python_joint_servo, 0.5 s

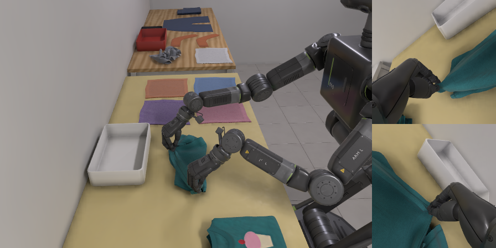R joints 59 0 -30 39 29 -53 -6, 691 -72 32, 2 1 -100, 92 39 2, 0, tips 14 43 125, 22 48 125, 5 52 126, -13 47 122, -27 48 109. L joints 38 18 -29 87 10 -77 33, 598 190 59, 6 1 -100, -99 -12 -6, 0, tips 14 -42 125, 23 -54 127, 3 -48 125, -13 -47 122, -27 -49 109. Torso joints 301. Base. Camera 634 998 823, 0 -85 -53, -100 2 -3
right.servo_j([1.030, 0.005, -0.530, 0.674, 0.503, -0.932, -0.104])
right.gripper.move(0.000)
right.move_thumb(0.014, 0.043, 0.125)
right.move_index(0.022, 0.048, 0.125)
right.move_middle(0.005, 0.052, 0.126)
right.move_ring(-0.013, 0.047, 0.122)
right.move_little(-0.027, 0.048, 0.109)
left.servo_j([0.662, 0.320, -0.500, 1.525, 0.179, -1.343, 0.583])
left.gripper.move(0.000)
left.move_thumb(0.014, -0.042, 0.125)
left.move_index(0.023, -0.054, 0.127)
left.move_middle(0.003, -0.048, 0.125)
left.move_ring(-0.013, -0.047, 0.122)
left.move_little(-0.027, -0.049, 0.109)
torso.move(0.301)
base.move(0.000, 0.000, 0.000)

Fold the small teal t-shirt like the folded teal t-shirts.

right.servo_j([0.935, 0.100, -0.522, 1.051, 0.396, -1.148, 0.123])
right.move_thumb(0.020, 0.082, 0.103)
right.move_index(0.018, 0.028, 0.114)
right.move_middle(0.004, 0.039, 0.120)
right.move_little(-0.028, 0.049, 0.109)
left.servo_j([0.732, 0.320, -0.494, 1.544, 0.264, -1.403, 0.496])
left.move_thumb(0.021, -0.079, 0.103)
left.move_index(0.018, -0.028, 0.114)
left.move_middle(0.005, -0.039, 0.120)
left.move_little(-0.027, -0.050, 0.109)
